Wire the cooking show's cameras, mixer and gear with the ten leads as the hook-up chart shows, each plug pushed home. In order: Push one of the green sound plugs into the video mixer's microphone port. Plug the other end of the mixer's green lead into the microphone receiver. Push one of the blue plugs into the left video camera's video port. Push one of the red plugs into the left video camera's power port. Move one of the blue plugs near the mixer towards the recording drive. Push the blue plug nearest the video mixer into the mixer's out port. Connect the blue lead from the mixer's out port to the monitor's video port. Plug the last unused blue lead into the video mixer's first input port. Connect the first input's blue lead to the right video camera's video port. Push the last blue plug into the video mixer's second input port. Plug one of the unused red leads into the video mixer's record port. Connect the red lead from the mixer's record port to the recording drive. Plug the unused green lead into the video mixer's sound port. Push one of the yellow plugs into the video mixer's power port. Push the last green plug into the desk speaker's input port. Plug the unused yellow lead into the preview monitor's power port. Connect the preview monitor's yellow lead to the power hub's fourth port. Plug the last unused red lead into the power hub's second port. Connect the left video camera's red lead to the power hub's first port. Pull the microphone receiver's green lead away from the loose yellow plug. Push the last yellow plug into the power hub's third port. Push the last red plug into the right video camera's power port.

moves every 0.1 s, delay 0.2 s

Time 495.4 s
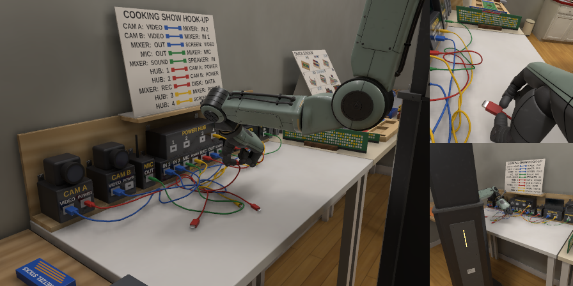C516 R517588506479592532589505544003t522540628i525570631m508554576r486551567e574527424

R466484514501476502500
R466485515501476501500
R467488515500480502500
R470492515500486502500
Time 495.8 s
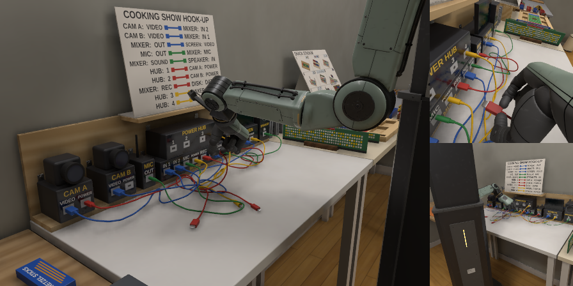C516 R503581511468592522567506574003t522540628i525570631m508554576r486551567e575528423

R476498515500492501500
R481503514
R488503510
R493501505
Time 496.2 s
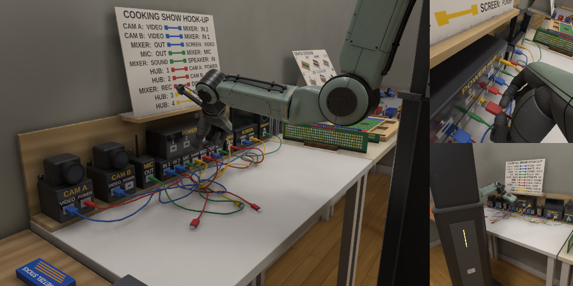C516 R491579517463592515552506585003t522540628i525570631m508554576r486551567e569526428

hold
R500499500
hold
hold
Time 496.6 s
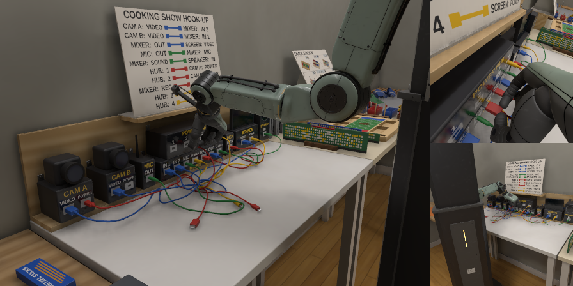C516 R488579520463591516552507585003t522540628i525570631m508554576r486551567e566525431

R498500501501501498500
R496499502502501496500
R494499502502501496500
R494499502501501497500
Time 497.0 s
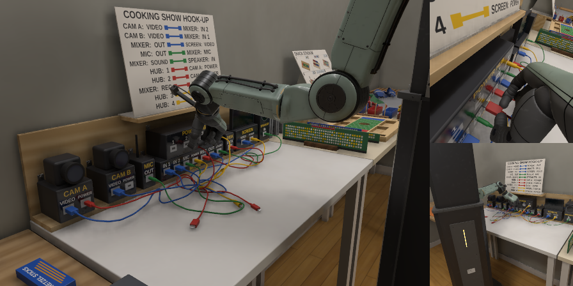C516 R487579520465592517553505585003t522540628i525570631m508554576r486551567e565525431

R495499503501501498500
R497499503
R497499502
hold
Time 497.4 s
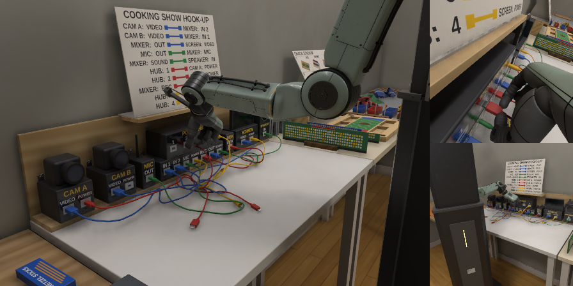C516 R486579521469593519554501584003t522540628i525570631m508554576r486551567e561524433

hold
R496499502
R495499503
R493499504
R491498505
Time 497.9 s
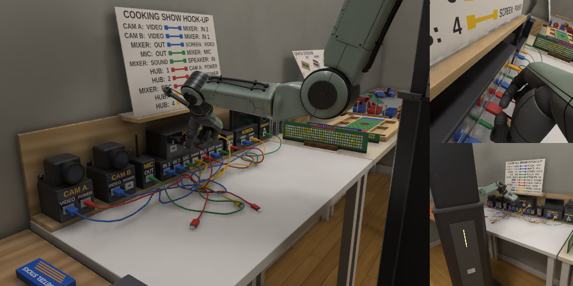C516 R486579521469593519554501584003t522540628i525570631m508554576r486551567e561524433

R491498506
R491498506
R493499504
Rt506523488i505477484
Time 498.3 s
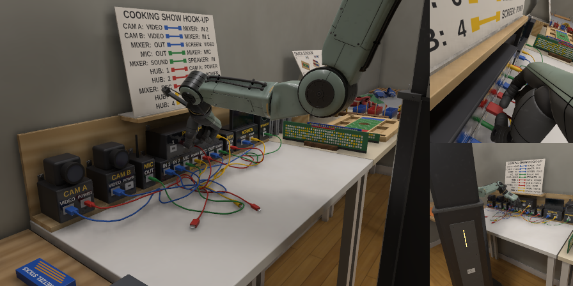C516 R484579522469593519554501584003t521540628i524570631m508554576r486551567e559523434

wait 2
Rt503512495i502487493
R495499502t501500500i500499500
R496499502t500499500i500501500
R498500501
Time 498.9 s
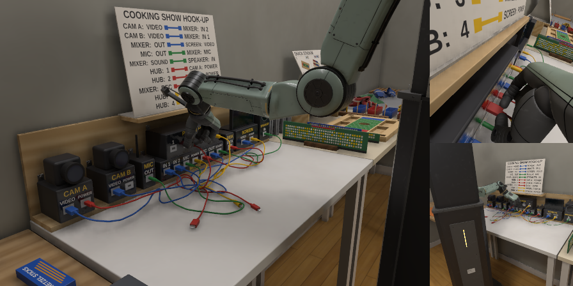C516 R484579522469593519554501584003t521540628i524570631m508554576r486551567e559523435

R500500500t500499500i500501500
R502499499t500498500
R503496499t501494500i500505499m500500501r500500501
R504493497t501493501i499509498m500499506r500498506
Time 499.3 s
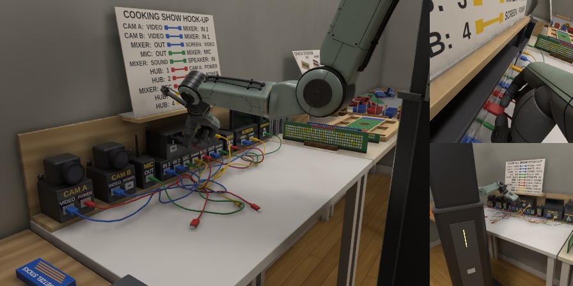C516 R483579523469593519554501584005t520539628i524572632m508554576r486551567e559523434

R508489493500499500500t501496501i499507499m500498509
R511486488500496500500t501500500m500498509r500499506
R512487480500490500500i500499500m500500507r500499507
R511492473499483500500i500499500
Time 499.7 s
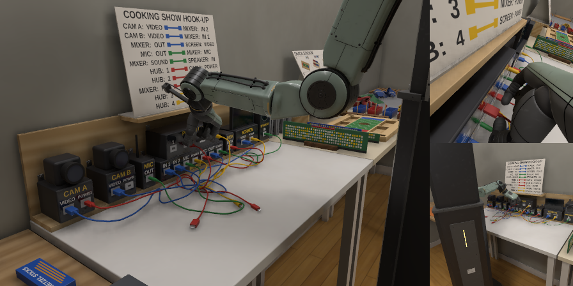C516 R486576521468593519553501585015t521532629i523580630m508553582r487549572e561524433

R507496468499476500500m500501503r500499504
R502498465500470500500
R500500464499468500500r500500501
R500501464499468501500
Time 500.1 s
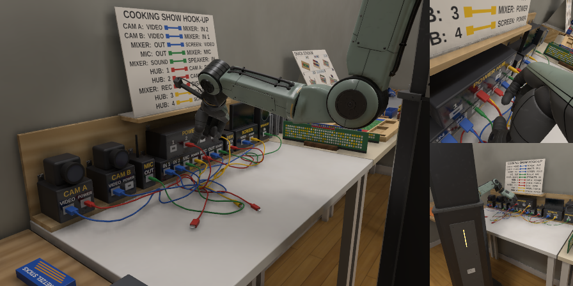C516 R490571509465593510531501595013t522534628i523579631m508553589r487548579e574527424

R500501465499468501500
R500501466499469500500
R500505466499470500500
R500511466499470501500
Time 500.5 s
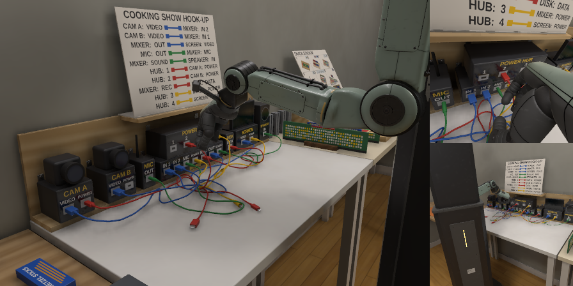C516 R490572492465593492482502598013t522534628i523579631m508553589r487548580e587528415

R499515466499470501500
R499519466499469500500
R499522465498468500500
R499523463498468500500
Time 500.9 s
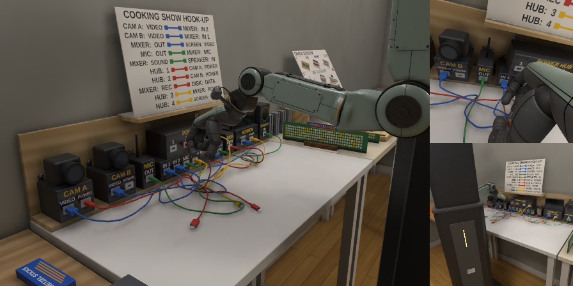C516 R490576477473593477440502580013t522534628i523579631m508553589r487548580e591528411

R498523463499468500500
R498524464499469500500
R499525469499473499500
R499526478499480499500
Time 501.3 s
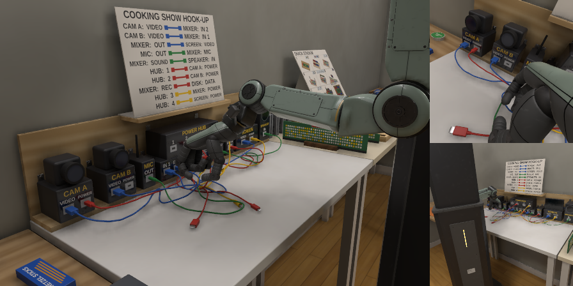C516 R490585460488594467409503542013t522534628i523579631m508553589r487548580e590528412

R500523487499489500500
R500517495499496500500
R500510499
hold
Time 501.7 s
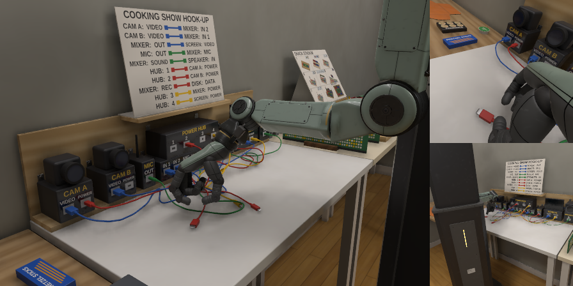C516 R490596450499593464401504513013t522534628i523579631m508553589r487548580e586528416

hold
hold
R500505497
R500509495
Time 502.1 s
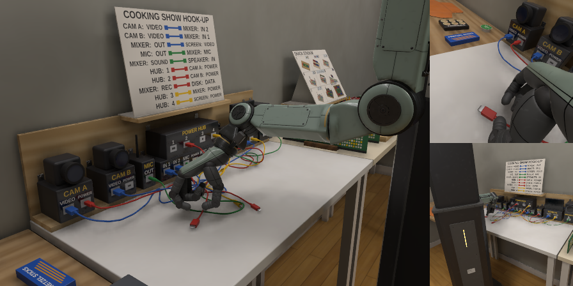C516 R490599449500593464401504512013t522534628i523579631m508553589r487548580e585528416

R501512494500500501500
R500513495
R500511497
R500507499501500500500
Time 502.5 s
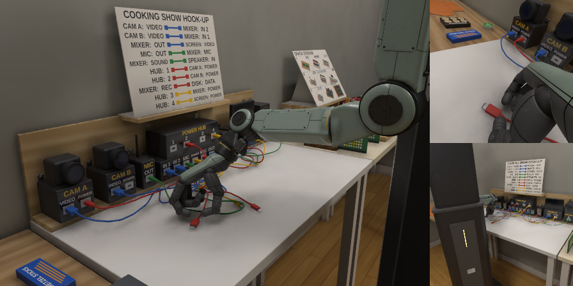C516 R490603447499593464401504512013t522534628i523579631m508553589r487548580e585528416

hold
hold
hold
Rt500503500i500496500
Rt500505500i500495500
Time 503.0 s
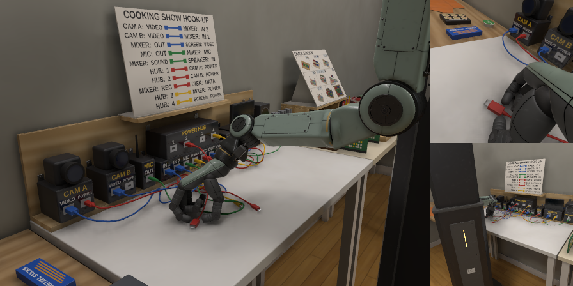C516 R490606447499593464401504512013t522534628i523579631m508553589r487548580e585528416

Ri500495500
Ri500495500
Ri500495500
Rt500501500i501495500
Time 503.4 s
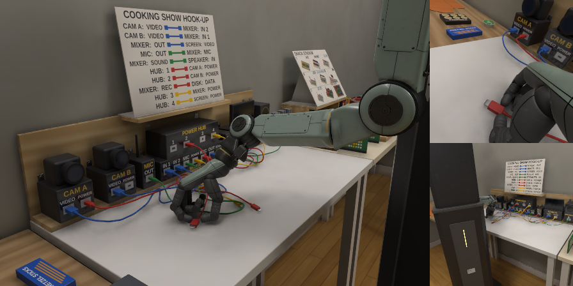C516 R490606447499593464401504512006t522538628i524574631m508553589r487548580e585528416

Rt501501499i501496498m500500499r500500499
Rt502511494i503489493m500500497r500500497
Rt503520489i504482488m500499496r500500496
Rt503522488i504480487m500500496
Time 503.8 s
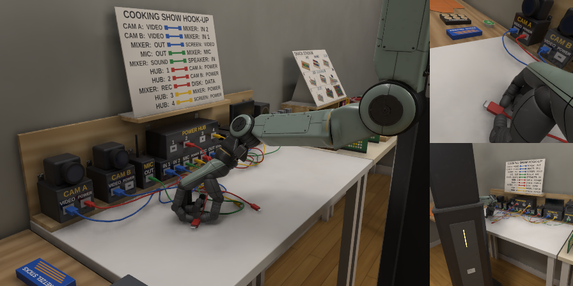C516 R490606447499593464401504512005t522538628i524571631m508553589r487548579e585528416

Rt503523488i504478486m500500496r500500497
Rm500500496r500500497
Rm500500496r500500497
Rm500500496r500501497
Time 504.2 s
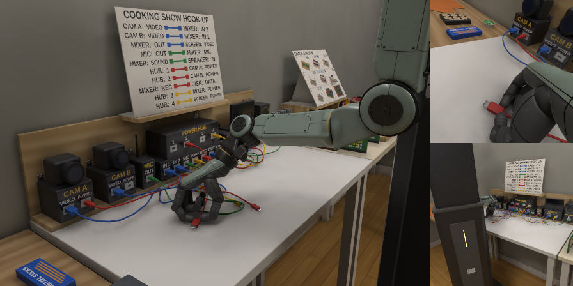C516 R490606447499593464401504512003t522540628i524571631m508553584r487548575e585528416

Ri504477485m500500496r500501497
hold
Rm500501497r500501497
hold
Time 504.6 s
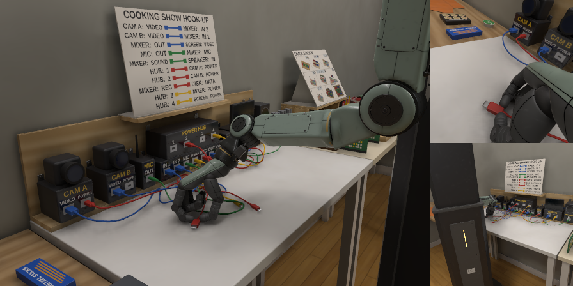C516 R490606447499593464401504512002t522540628i525570631m508553579r487549571e585528416

R500498500
R500494500r500502498
R500490500
R500487500
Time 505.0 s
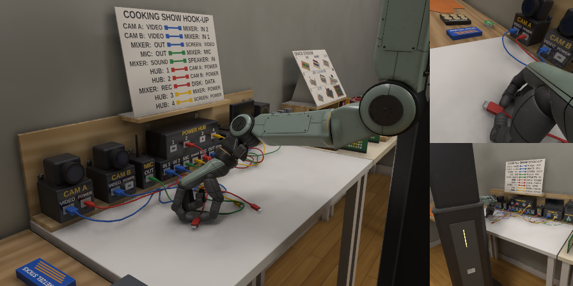C516 R490605447499593464401504512003t522540628i525570631m508554576r487550568e585528416

R500488500
hold
hold
hold
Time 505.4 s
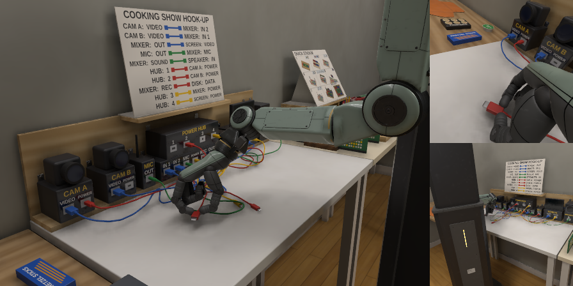C516 R490600447499593465401503512003t522540628i525570631m508554576r487552567e587528415

hold
hold
R501497503500505500500
R502494507500511500500
R503491511500517501500
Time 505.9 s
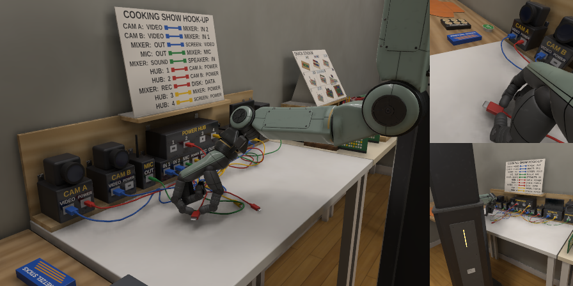C516 R490600447499593464401504512003t522540628i525570631m508554576r487552567e586528415

R504489514500522501500
R504487516500524501500
R504487516500524500500
R504488516500524500500
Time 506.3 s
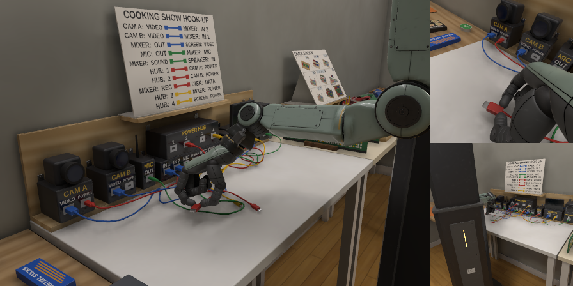C516 R491596452490593465407503536003t522540628i525570631m508554576r487552567e592528411

R503488516501524501500
R503488515501523501500
R503488515501523500500
R502490517501523500500
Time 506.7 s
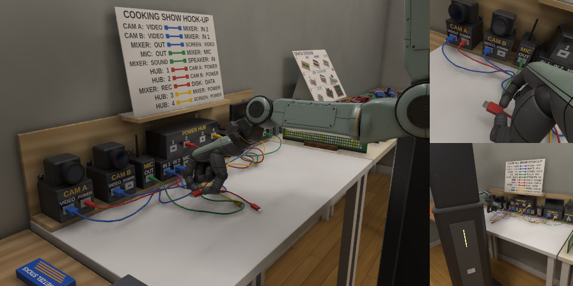C516 R492591459477593471426502568003t522540628i525570631m508554576r486552567e598527406

R500491520501524500500
R499491522501524499500
R499491522501524500500
R499492522501524500500
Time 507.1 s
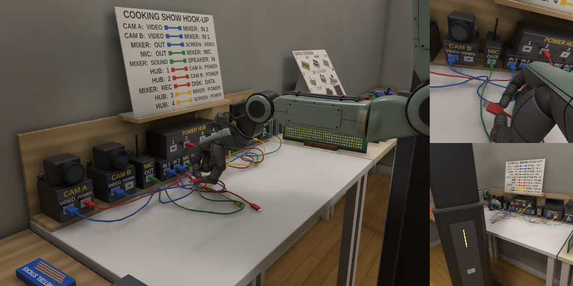C516 R493586467468593482455502589003t522540628i525570631m508554576r487552567e601527406

R499492523501524499500
R499492523501524499500
R498492522501524499500
R496493524501525499500
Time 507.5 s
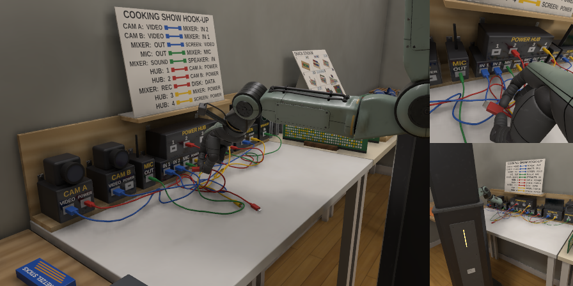C516 R492582478463593495490501600003t522540628i525570631m508554576r487552567e596528410

R494494525500525499500t504522488i504477484
R489495529500524499500
R484497532500523499500
R481499530500519499500
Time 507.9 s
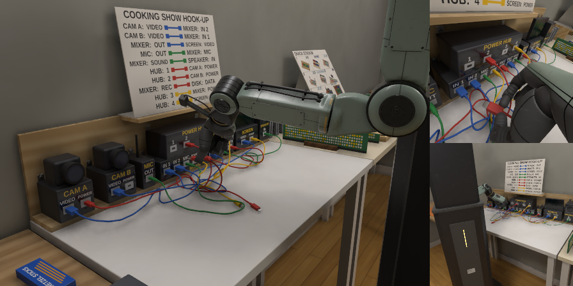C516 R491579489464593510528501596003t522540628i525570631m508554576r487552567e585528416

R480500527501514499500
R481502521501508499500
R483503515
R489502509
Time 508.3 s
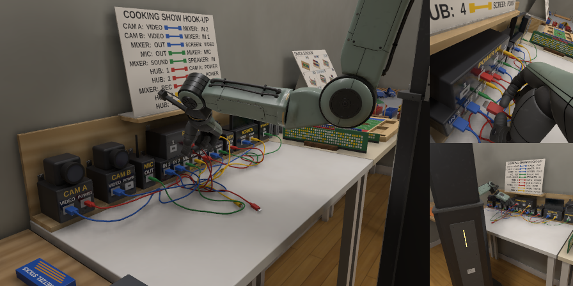C516 R484578503469593520554500584003t522540628i525570631m508554576r487552567e566526426

R493500505
hold
hold
R500500500
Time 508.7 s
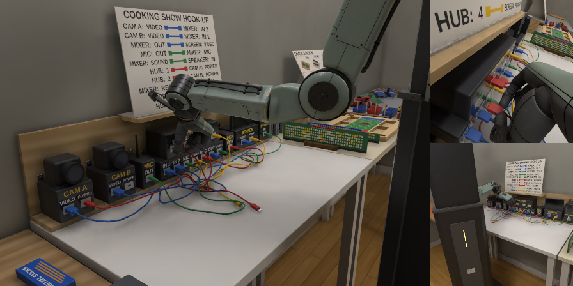C516 R478579508470593521556500583003t522540628i525570631m508554576r487552567e558524430

hold
hold
R499499501
R497499502
R496500503
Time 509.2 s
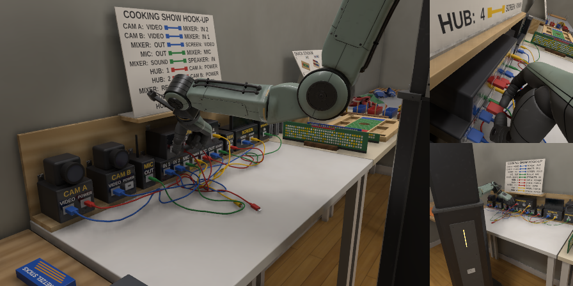C516 R478579508470593521556500583003t522540628i525570631m508554576r487552567e558524430

R496500503499501500500
R496500502
R497499502500500500500
R497499502
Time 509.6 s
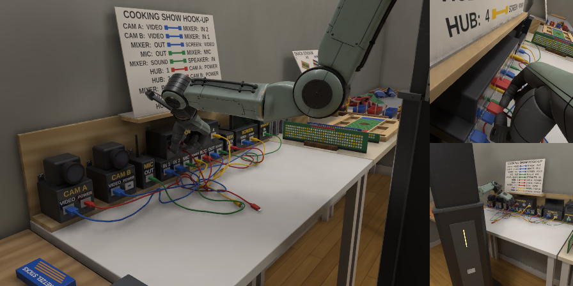C516 R476579509470593520557500582003t522540628i525570631m508554576r487552567e556523431

hold
hold
hold
R497499502
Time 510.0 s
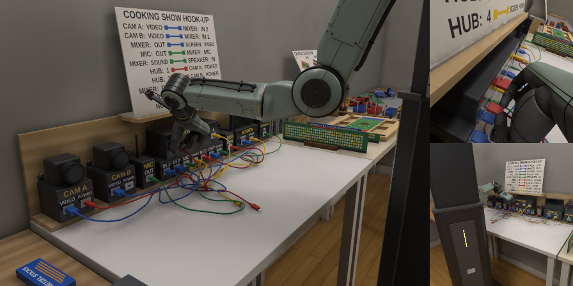C516 R476579510470593520557500582003t522540628i525570631m508554576r487552567e555523431

R495499503
R493499504
R491498505
R491498505
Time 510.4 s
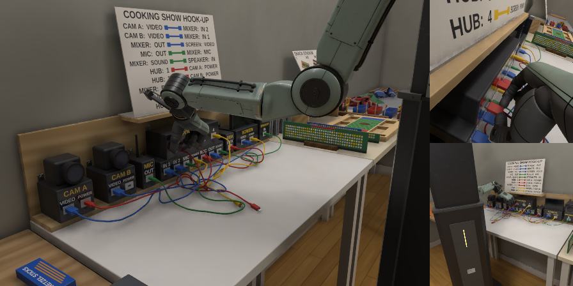C516 R476579510470593520557500582003t522540628i525570631m508554576r487552567e555522432

R491498506
R493499504
hold
hold
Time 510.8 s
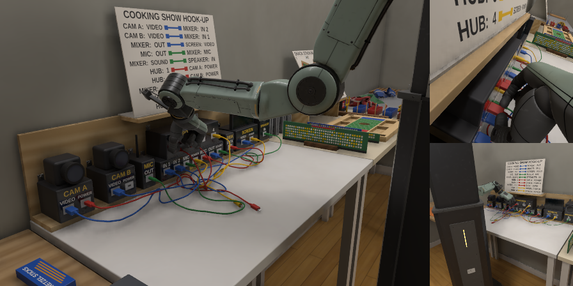C516 R474579511471593520557500582003t521540628i524570631m508554576r487552567e553522433

Rt503512495i502487493
R495499502t500501500i500499500
R497499502t500499500i500501500
R499500501
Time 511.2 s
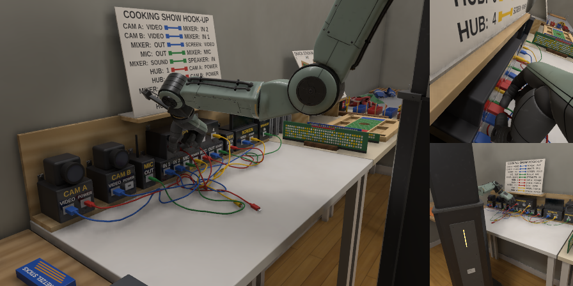C516 R474579511470593520557500582003t521540628i524571631m508554576r487552567e553522433

R500499500t501499500
R501498499t501499500i500501500
R503494498t501495500i500504499
R506489495t500496500i500504499
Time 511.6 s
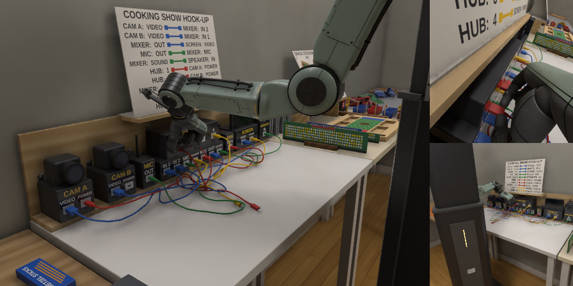C516 R474579511470593521557500582006t521538628i524572631m508554576r487552567e554522432

R511486490500498500500t500498500i499504499m500499504r500498504
R517487485500495500500t500501500m500500507r500498506
R520493480500486500500m500500507r500499506
R521500477500477500500i500499500m499500507r500499507
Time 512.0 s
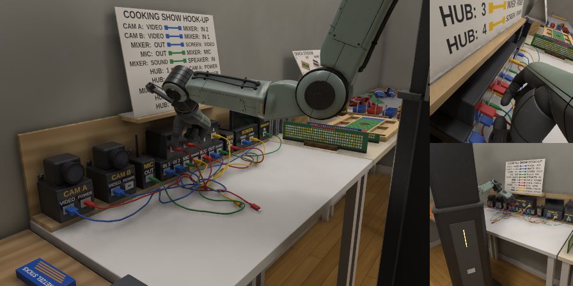C516 R478574508469593520555500584011t521535628i524577630m508553578r487551569e557523430

R521504475499471500500i500499500m499499506r500499506
R520506475499468500500t501500501m500499505r500498505
R518506477500470501500m500500503r500499503
R517505478500473501500
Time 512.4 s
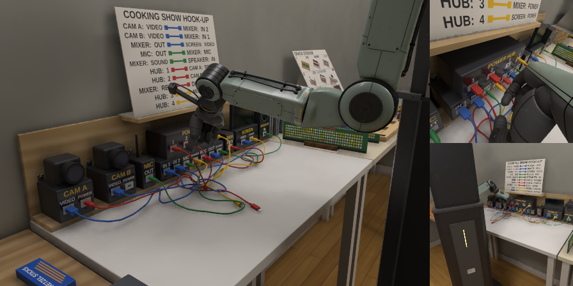C516 R487574497465593506521501598010t521536628i523577630m508552587r487549577e576528421

R515505479499474501500
R515506481499476501500
R515506482500478500500
R516509482500478500500
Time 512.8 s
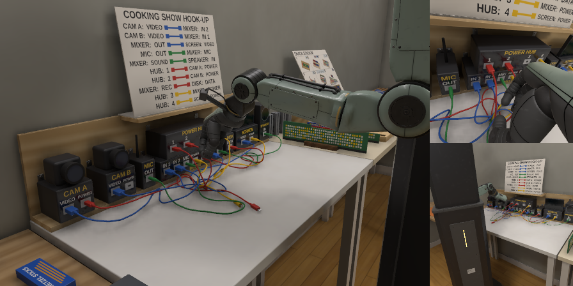C516 R494576486465593491479502598010t522536629i523577630m508552589r487548580e592528412

R518513482499479500500
R520515481499479500500
R522517480499479500500
R522517481499480500500
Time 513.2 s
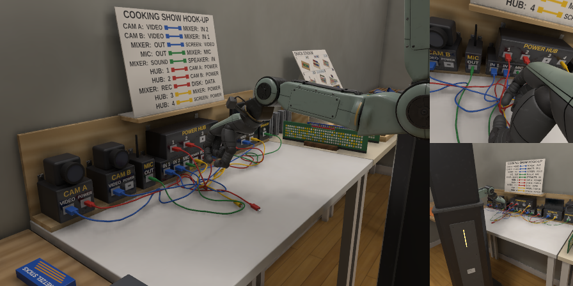C516 R502581477470593480448502585010t522536629i523577630m508552589r487548580e597527404

R522518480500480500500
R523521479500478500500
R524524478499477500500
R517526483499483499500
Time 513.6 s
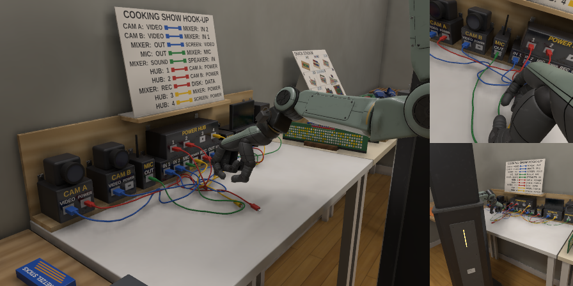C516 R512589468478593471424502565010t522536629i523577630m508552589r487548580e598526398

R508528489500491499500
R502525493
R499519495
R499513497
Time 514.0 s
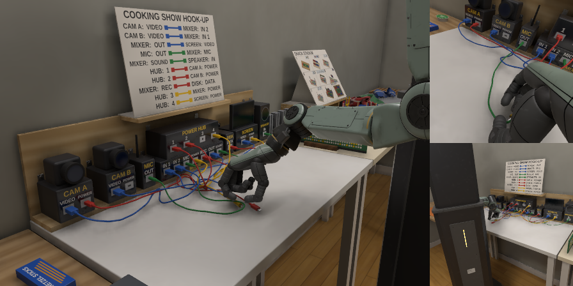C516 R518600461484593467412502547010t522536629i523577630m508552589r487548580e596526397

R500508499
hold
hold
hold
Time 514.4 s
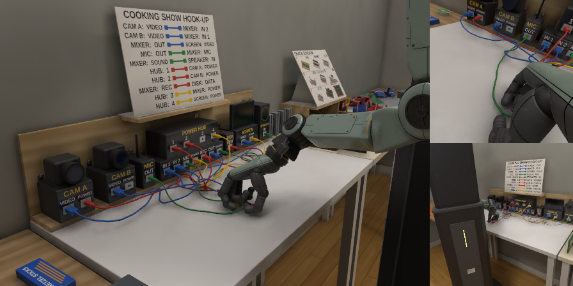C516 R518605460485593467412502547010t522536629i523577630m508552589r487548580e596526398

hold
Rt500502500i500498500
Rt500505500i501495500
hold
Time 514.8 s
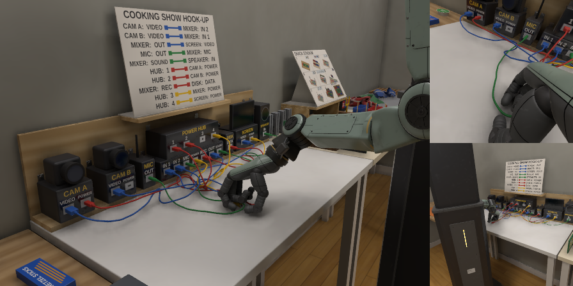C516 R518605460485593467412502547010t522536629i523577630m508552589r487548580e596526398

Ri501495500
Ri500495500
Ri500495500
Rt500503500i500495500
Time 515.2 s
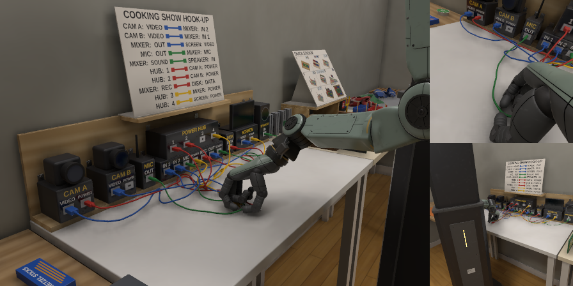C516 R518605460485593467412502547002t522541629i525571631m508552589r487548580e596526398

Rt500504500i501495500
Rt500505500i501495500
Rt500505500i501495500
Rt500505500i501495499
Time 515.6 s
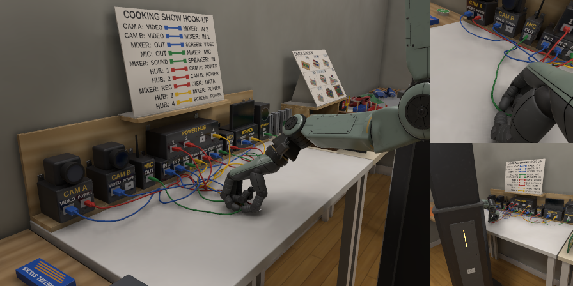C516 R518605460485593467412502547000t522543629i525565631m508552589r487548580e596526398

Rt500505499i500495498
Rt500503498i500497498
Rt501512493i502488492m500500498r500500498
Rt503520487i504480486m500500496r500500496
